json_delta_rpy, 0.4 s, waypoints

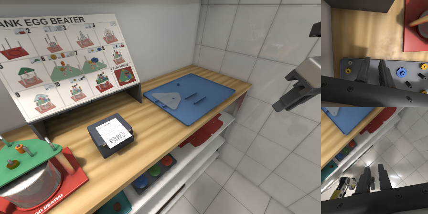R 376 -298 228, 34 6 -94, 18 -98 0, 18. L 378 549 132, 9 -17 -98, -86 -51 1, 21. Base. Camera 127 -2 417, 80 -2 -60, -2 -100 0

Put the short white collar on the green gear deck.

{"right": {"position": {"x": 0.1, "y": 0.0, "z": 0.1}}, "left": {"position": {"x": 32.1, "y": 81.7, "z": -48.0}, "rotation": {"roll": 8.7, "pitch": 4.8, "yaw": 8.2}}, "base": {"forward": -0.3, "left": 0.0, "turn_left": 0.0}}
